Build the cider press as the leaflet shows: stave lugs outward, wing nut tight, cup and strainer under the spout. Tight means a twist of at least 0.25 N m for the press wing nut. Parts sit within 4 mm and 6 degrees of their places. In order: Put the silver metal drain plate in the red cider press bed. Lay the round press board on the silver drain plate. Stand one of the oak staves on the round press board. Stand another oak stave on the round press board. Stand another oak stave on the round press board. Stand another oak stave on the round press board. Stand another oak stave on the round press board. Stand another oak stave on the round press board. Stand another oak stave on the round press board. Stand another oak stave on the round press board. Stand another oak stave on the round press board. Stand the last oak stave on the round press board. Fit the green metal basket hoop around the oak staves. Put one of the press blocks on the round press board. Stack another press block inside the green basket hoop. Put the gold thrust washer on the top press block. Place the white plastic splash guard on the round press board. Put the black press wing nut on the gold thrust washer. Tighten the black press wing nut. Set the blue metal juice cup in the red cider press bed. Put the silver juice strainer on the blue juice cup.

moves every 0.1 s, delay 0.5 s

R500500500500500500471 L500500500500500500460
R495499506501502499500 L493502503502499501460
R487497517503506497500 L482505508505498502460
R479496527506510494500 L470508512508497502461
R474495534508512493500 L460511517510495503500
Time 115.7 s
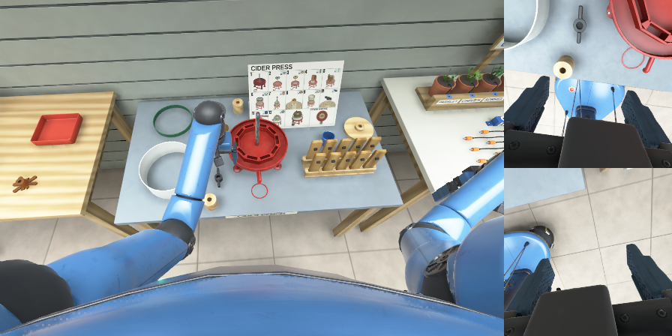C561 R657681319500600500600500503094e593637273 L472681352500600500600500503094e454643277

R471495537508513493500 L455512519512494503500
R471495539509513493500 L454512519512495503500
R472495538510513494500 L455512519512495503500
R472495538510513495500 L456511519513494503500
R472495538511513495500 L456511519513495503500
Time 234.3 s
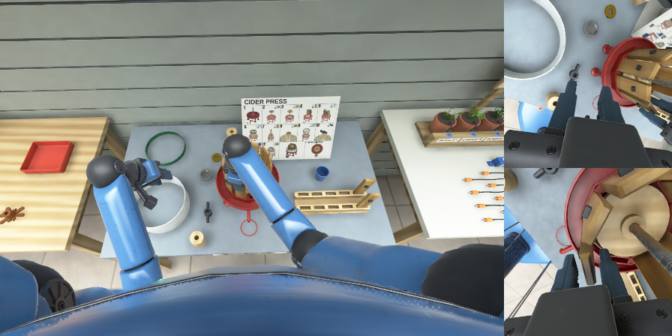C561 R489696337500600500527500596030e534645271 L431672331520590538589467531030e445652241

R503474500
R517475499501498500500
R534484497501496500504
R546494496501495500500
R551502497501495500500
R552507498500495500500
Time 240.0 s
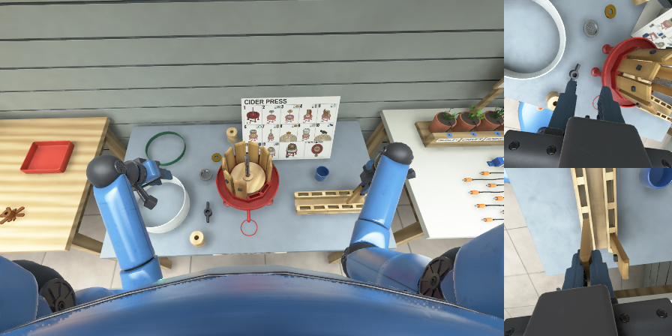C561 R595703336501600500490500600011e562649263 L431672332520590538589467531030e445652241

R447490500500495500500
R447490500500495501500
R447490500500496501500
R447490501500496501500
R447489501500496501500
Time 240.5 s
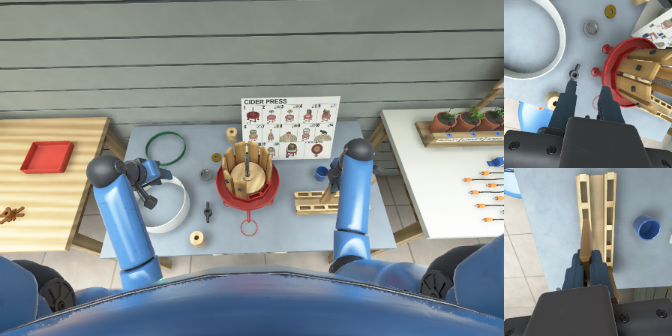C561 R566698335501600500483500598011e555651257 L431672332520590538589467531030e445652241

R447488502500496501500
R447488502499496501500
R447488502499496500500
R448487503500496500500
R450488503500496501500
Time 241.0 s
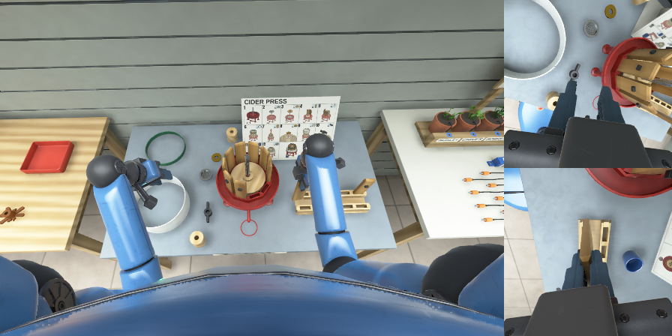C561 R540693335501600500475500597011e551651257 L431672331520590538589467531030e445652241

R460496502500497501500
R472505501500498501500
R485505501
hold
R500500500
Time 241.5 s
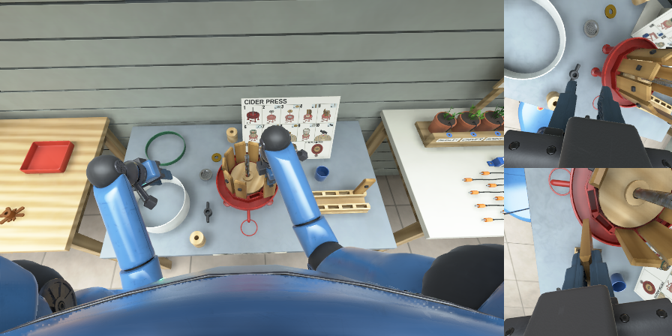C561 R509686337501600500468500595011e542648267 L431672331520590538589467531030e445652241

hold
R501501500
R501509500
R500517500
R500520499
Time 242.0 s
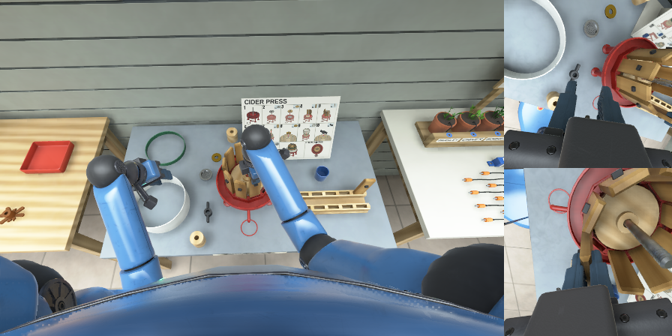C561 R501687337500600500466500594011e539647269 L431672331520590538589467531030e445652241

R501519499
R501511500
R500503500
hold
hold
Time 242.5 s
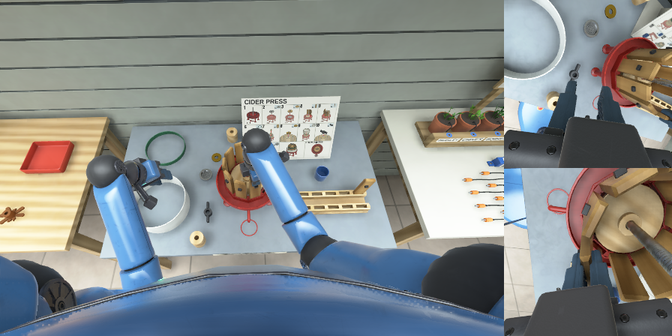C561 R502693337500600499466500594011e540647268 L431672331520590538589467531030e445652241

hold
R500500500500500500519
hold
hold
hold
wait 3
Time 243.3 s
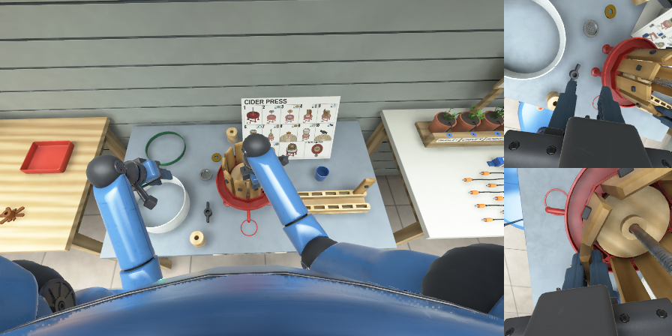C561 R502696337500600500466500594011e540647268 L431672331520590538589467531030e445652241

hold
R500486500
R503474500
R517477505502503500500
R532487510503506501504
R543498511503506501500
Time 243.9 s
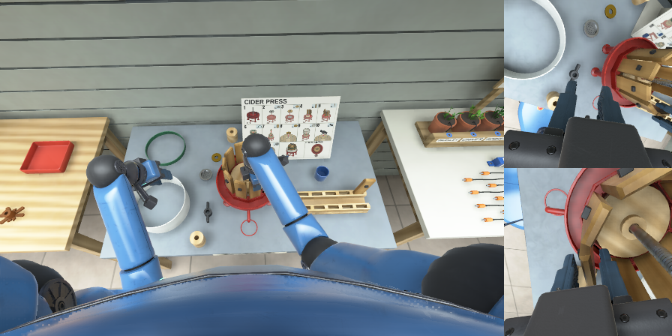C561 R502697337500600500466500594030e540647268 L431672331520590538589467531030e445652241

R549506509502505500500
R550510508501504500500
R549511507500504500500
R549511506500504500500
R550511505500504499500
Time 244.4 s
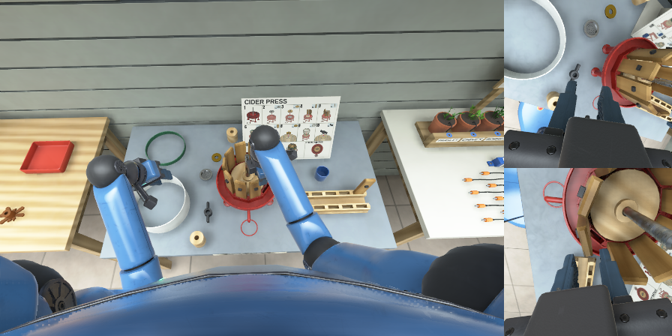C561 R509688340499600502470497595030e542648268 L431672332520590538589467531030e445652241

R550512504499504499500
R549512505499503499500
R550511505500503499500
R550511505500504499500
R550512505499503499500
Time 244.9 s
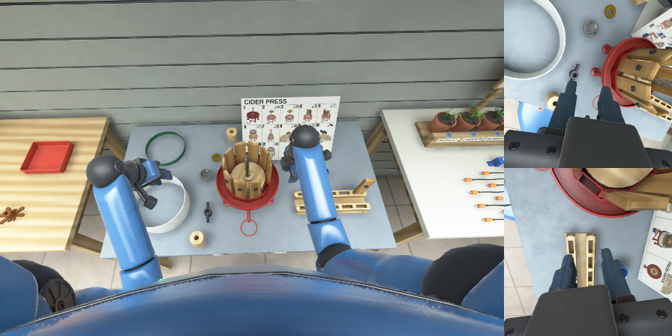C561 R539693344498600504479496598034e551649264 L431672331520590538589467531030e445652241

R550511505499503499500
R550511504500503499500
R549511505500503499500
R549511505499503499500
R550511505499503499500
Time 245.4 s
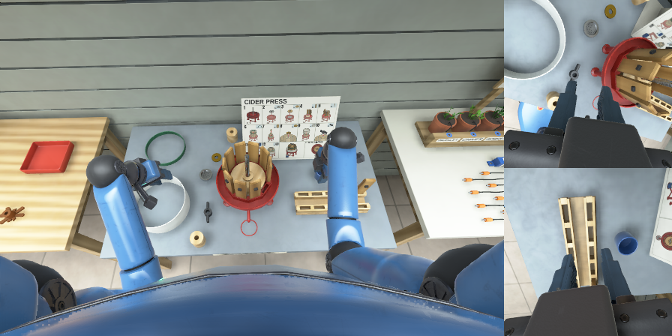C561 R566700347499600503486497599034e557648267 L431672331520590538589467531030e445652241

R550511505499504499500
R548511504
R541509504500502499500
R531507503500502499500
R517503501
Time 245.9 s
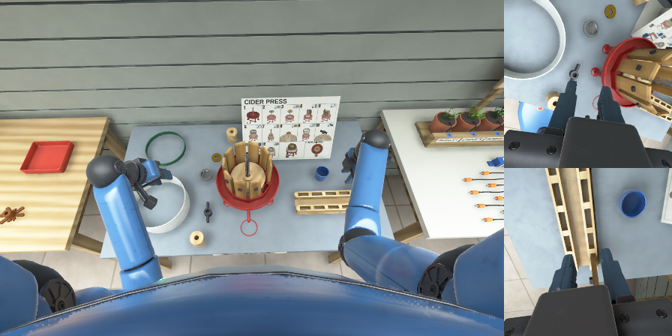C561 R593706350499600501491499600034e566645276 L431672331520590538589467531030e445652241

R505500500500501500500
hold
hold
hold
hold
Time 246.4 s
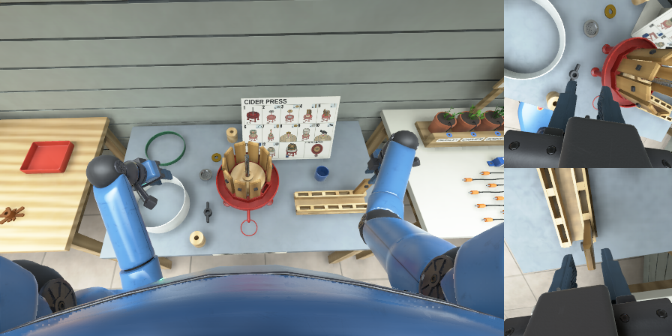C561 R615712351500600500496500600034e575639283 L431672331520590538589467531030e445652241

R499510500
R499519500
R499522500
R499520501
R499513500
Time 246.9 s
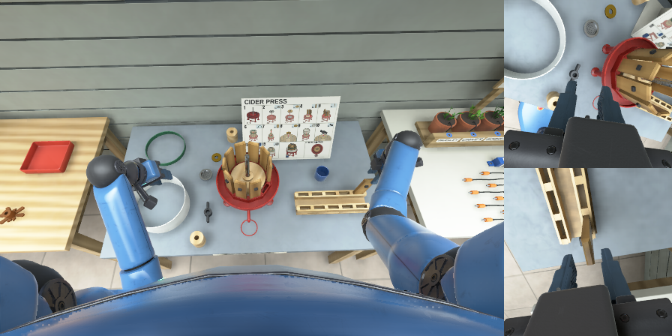C561 R615711351500600500497500600034e576639283 L431672331520590538589467531030e445652241

hold
hold
R500499499500499500466
hold
hold
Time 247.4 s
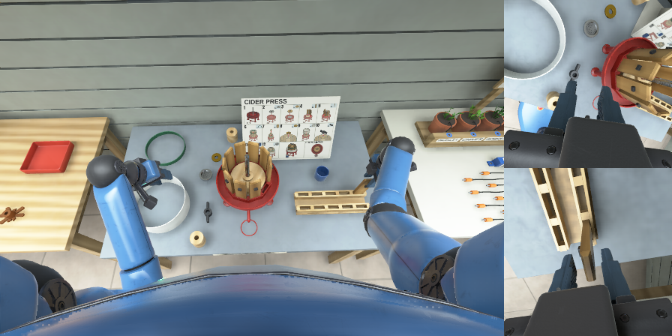C561 R615721352500600500497500600034e577638286 L431672331520590538589467531030e445652241

hold
hold
hold
hold
hold
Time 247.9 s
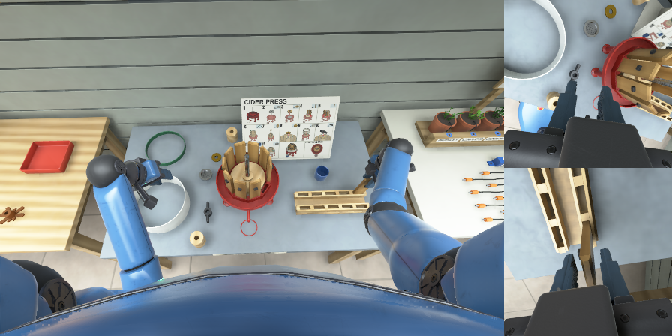C561 R615721352500600500496500600017e577638286 L431672332520590538589467531030e445652241

R500489500
R499477500
R495467501500499500500
R488463501500496500500
R475471503500491500500
R463484504500486500500
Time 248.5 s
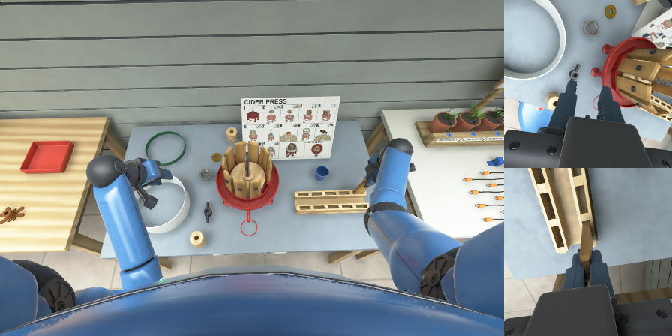C561 R615720351500600500496500600011e577638285 L431672331520590538589467531030e445652241

R457490505500484500500
R457491505500484500500
R464493504499487500500
R474494503500490501500
R486497501500495501500
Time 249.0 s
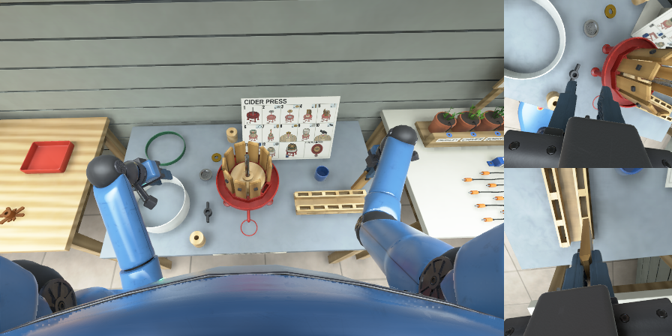C561 R605705353500600500483500599011e570642281 L431672332520590538589467531030e445652241

hold
hold
hold
hold
B499505494
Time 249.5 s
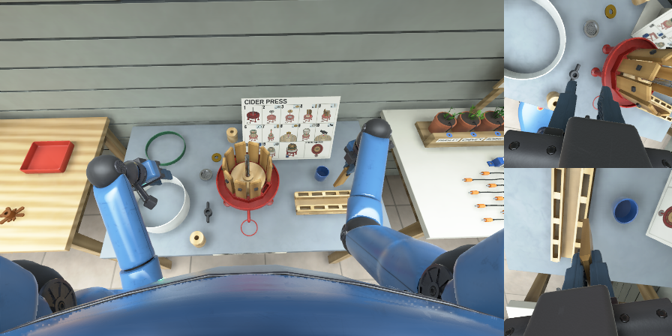C561 R588701355500600500463500593011e564644278 L431672331520590538589467531030e445652241

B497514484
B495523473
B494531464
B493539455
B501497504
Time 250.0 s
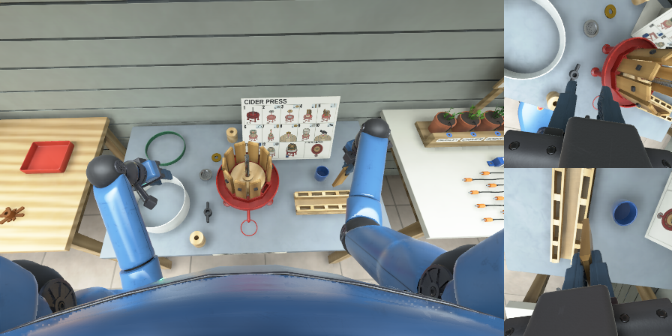C561 R588701355500600500463500593011e563644278 L431672331520590538589467531030e444652240

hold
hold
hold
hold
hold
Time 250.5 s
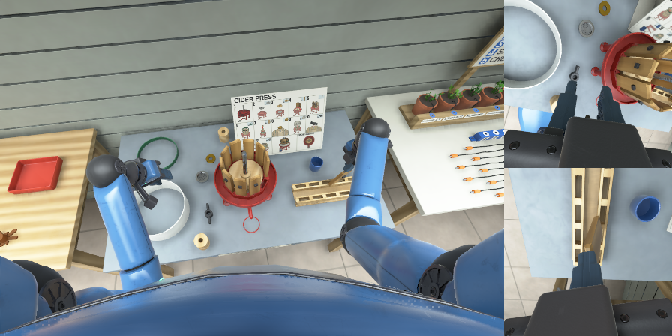C560 R590700355501600500463500593000e567644280 L432672332521590538589466531030e448652243

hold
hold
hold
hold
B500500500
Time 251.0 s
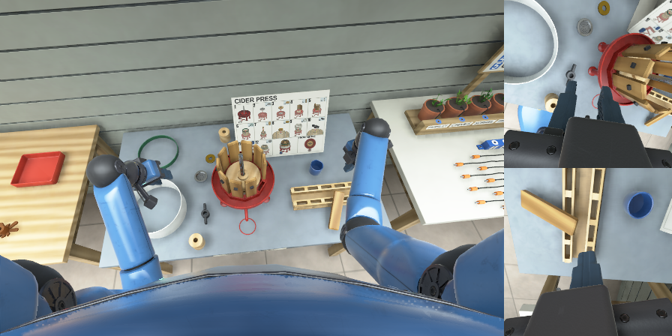C561 R586702354499600500463500593000e560644278 L429672331519591538589468531030e441652240

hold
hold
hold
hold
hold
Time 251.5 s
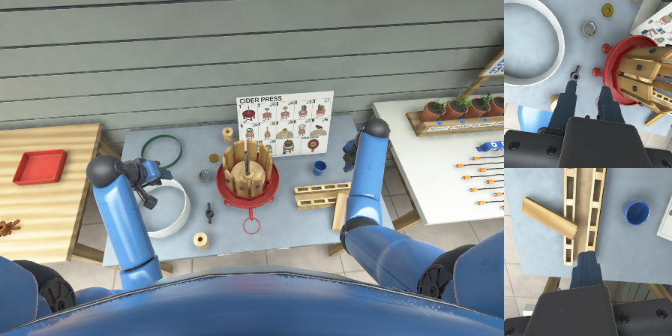C561 R588702354500600500463500593000e563644278 L431672331520590538589467531030e444652240

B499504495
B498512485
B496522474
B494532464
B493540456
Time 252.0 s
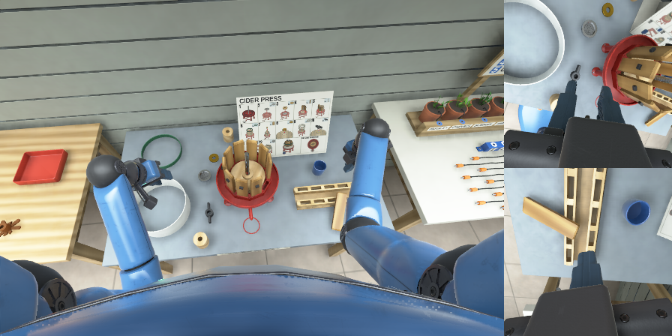C561 R589701355500600500463500593000e565644279 L432672332521590538589467531030e446652241

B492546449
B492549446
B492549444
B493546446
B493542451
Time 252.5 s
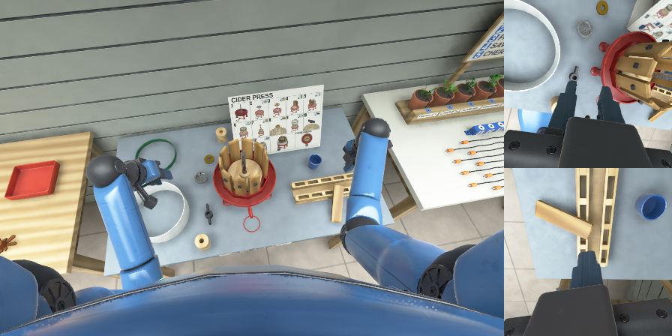C561 R588701355500600500463500593000e563644279 L431672331520590538589467531030e444652241

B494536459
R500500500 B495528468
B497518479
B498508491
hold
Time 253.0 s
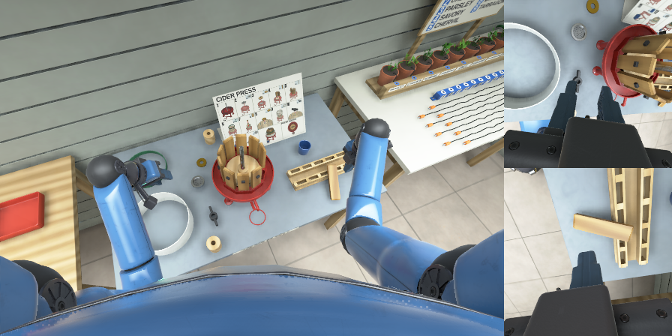C561 R588701355500600500463500593000e564644278 L431672332520590538589467531030e445652241

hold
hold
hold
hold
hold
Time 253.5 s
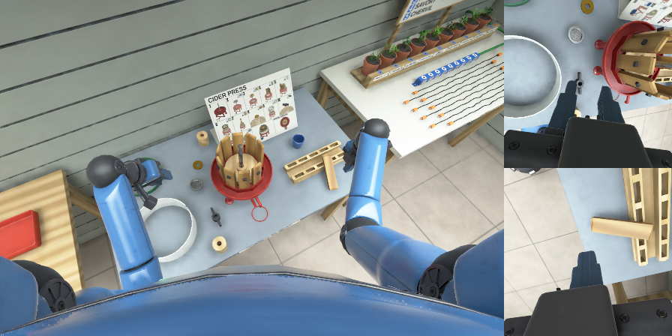C561 R588701355500600500463500593000e565644279 L431672332521590538589467531030e446652241

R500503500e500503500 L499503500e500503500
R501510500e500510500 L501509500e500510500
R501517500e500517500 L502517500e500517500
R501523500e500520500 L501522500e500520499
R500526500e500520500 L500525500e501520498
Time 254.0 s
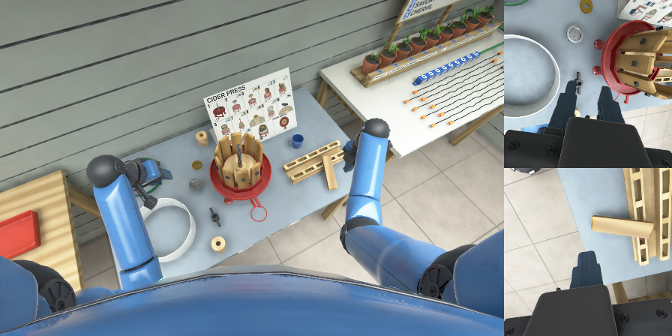C561 R588701355500600500463500593000e564644279 L431672332520590538589467531030e445652241

R499522500e500520500 L499523500e500520499
R499519500e500520500 L499520500e500520500
R500518500e500520500 L500518500e500520500
R500520500e500520500 L500520500e500520500
R501520500e500520500 L500520500e500520500
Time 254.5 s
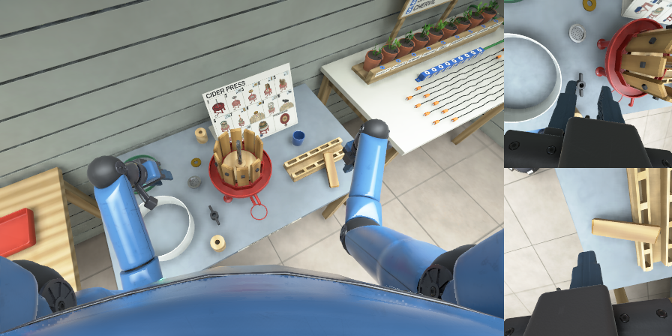C561 R588703355500600500463500593000e563644278 L431674331520590538589467531030e445652240

R500519500e500520500 L500519500e500520500
R500518500e500520500 L500518500e500520500
R500519499e500520500 L500518500e500520500
R500516499e500520500 L500516500e499520502
R500509500e500516500 L500510500e499516503
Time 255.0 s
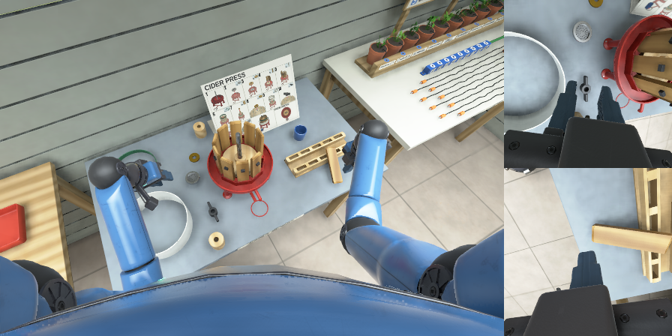C561 R588703355500600500463500593000e564644278 L431674331520590538589467531030e445652240

hold
R500500500
L500500499
hold
hold
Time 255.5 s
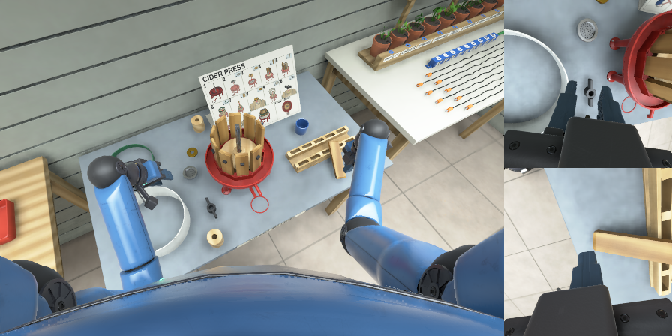C561 R588701355500600500463500593000e564644278 L431672332520590538589467531030e445652241

R500502501502505501540
R500503502504510502540
R501503503506513502540
R501503503507515503540
R501504503507516504540
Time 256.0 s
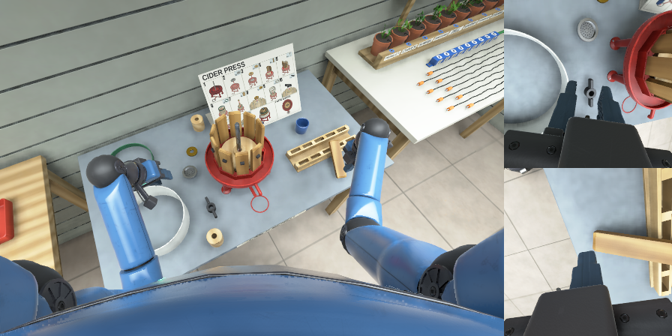C561 R588701355500600500463500593000e564644279 L431672332520590538589467531030e445652241

R502504503507517504540
R501504504507517504500
R501504504506516505500
R501504504506516506500
R501504503506516506500
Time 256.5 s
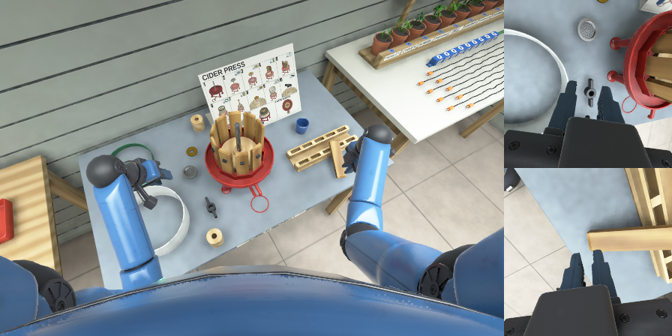C561 R588703356496599511487488598029e564646274 L431672331520590538589467531030e445652241

R501504503506516506500
R501503503506515507500
R501503503506515507500
R501504503506516507500
R501504504506515508500
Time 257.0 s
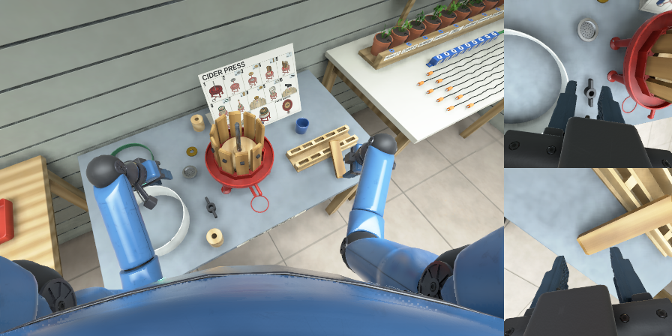C561 R589705358492597525520477595055e563647270 L431672331520590538589467531030e445652241

R501503504506515509500
R501503503505515509500
R501504503505514509500
R501504503505514510500
R501503503505514510500
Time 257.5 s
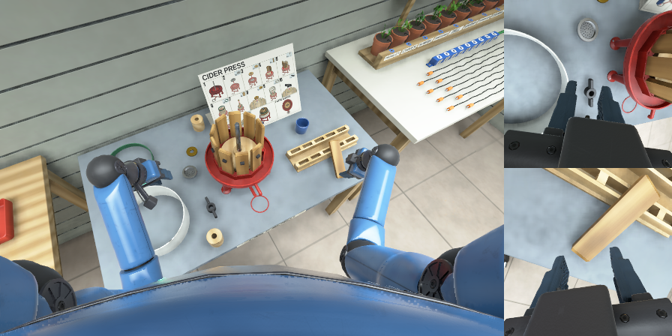C561 R589707360488592538550472582055e563648266 L431672331520590538589467531030e445652241

R501503503505514510500
R501503503505514511500
R501503503504513512500
R501503503504513512500
R501503503505513512500
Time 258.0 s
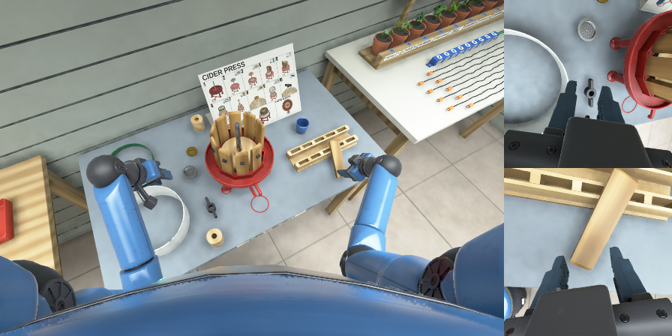C561 R590709362484585550575477562055e562649262 L431672331520590538589467531030e445652241

R501503503504512512500
R501502503504512512500
R501502503504512512500
R501503502503510511500
R501502502503508510500
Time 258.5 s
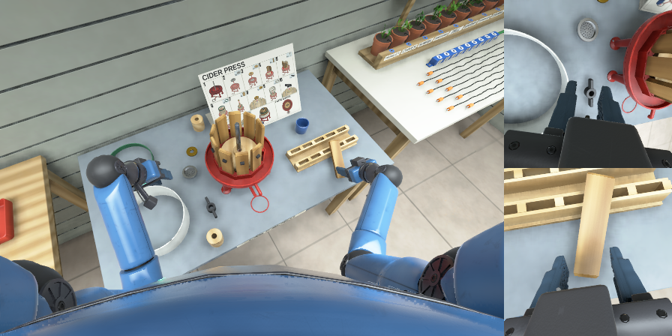C561 R591711364481576562592492539055e562650260 L431672331520590538589467531030e445652241

hold
hold
R500499500500500500500
hold
R500501501
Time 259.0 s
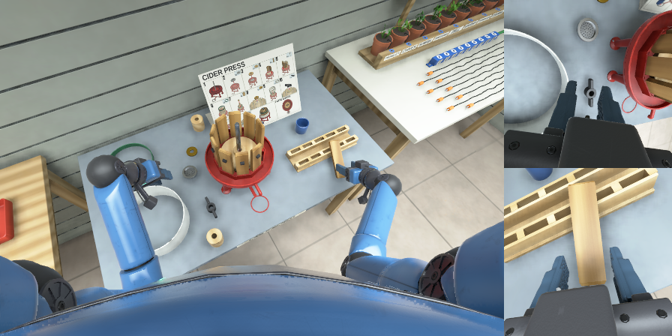C561 R591713365478568570597511520055e563650260 L431672331520590538589467531030e445652241

R497507508500500499500
R495514515501501498500
R495517518
R495518518
R496515516
R497511511
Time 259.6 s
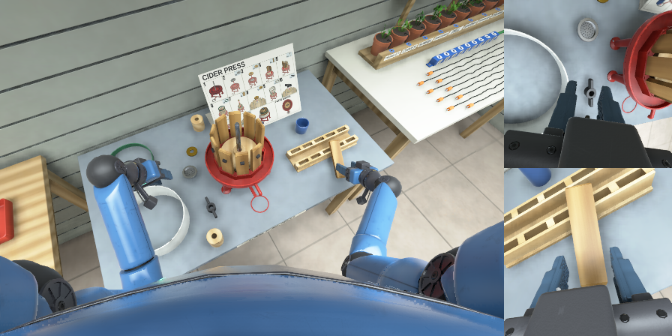C561 R591713366478567571598512519055e563650260 L431672331520590538589467531030e445652241

R498505505
hold
hold
R500500500500500500460
R500500500500500500460
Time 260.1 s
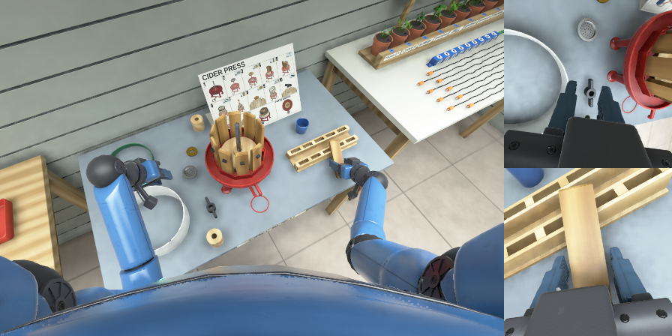C561 R588723376480567572598510518055e567646271 L431672331520590538589467531030e445652240

R500500500500500500460
R500500500500500500460
R500500500500500500490
R500500500500500500490
R500500500500500500490
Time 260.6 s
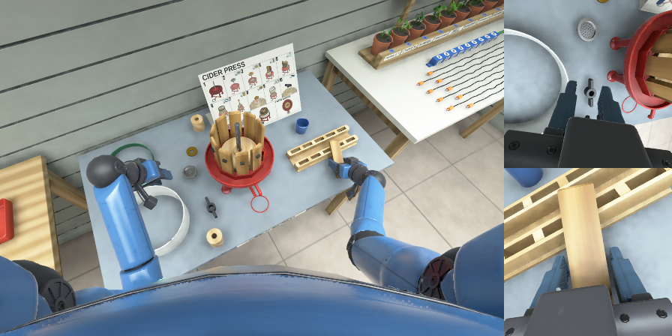C561 R588723376480567572598510518049e567646271 L431672331520590538589467531030e445652241

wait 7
R501500500
hold
hold
hold
R500500500500500500510
R500500500500500500507
hold
hold
hold
hold
R500499500
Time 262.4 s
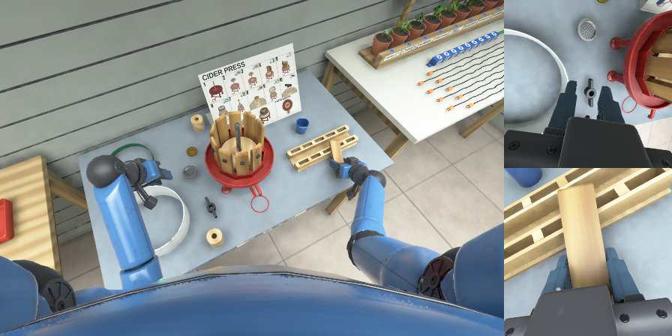C561 R588723376480567572598510518045e567646272 L431672331520590538589467531030e445652241

R500497500
R500497499500500500460
R500498499500500500460
R500500499500500500460
R501500500500500500490
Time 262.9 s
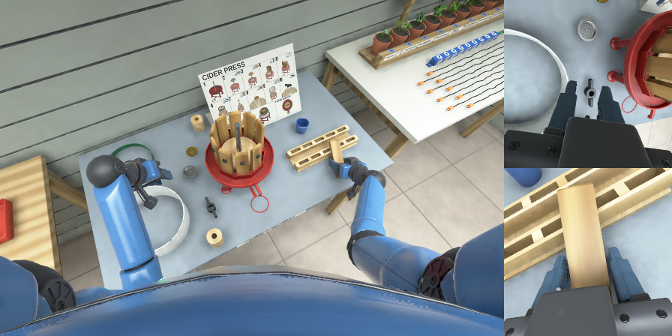C561 R588723376480567572598510518052e567646272 L431672331520590538589467531030e445652241

R501500500500500500490
R500500500500500500490
hold
hold
hold
hold
